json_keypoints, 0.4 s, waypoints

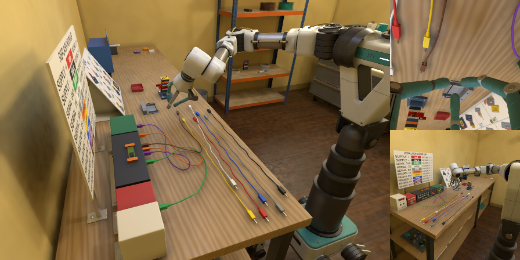R 614 -444 106, 21 -57 -79, 95 -8 31, 20, tips 0 -16 200, 14 8 199, -14 8 200. Base. Camera 836 505 567, -28 -80 -53, -94 33 0
{"arm": {"points": [588.6, -375.9, 201.8, 594.9, -442.7, 100.3, 632.6, -445.9, 112.6], "thumb": [0.0, -16.1, 199.7], "index": [14.2, 8.3, 199.2], "middle": [-14.0, 8.3, 199.7]}, "base": [0.0, 0.0, 0.000]}

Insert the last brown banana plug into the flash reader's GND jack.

{"arm": {"points": [573.7, -458.7, 168.7, 551.7, -509.4, 60.3, 585.0, -529.8, 70.6], "index": [14.3, 8.2, 199.5], "middle": [-14.3, 8.1, 199.9]}, "base": [0.1, 0.1, 0.000]}
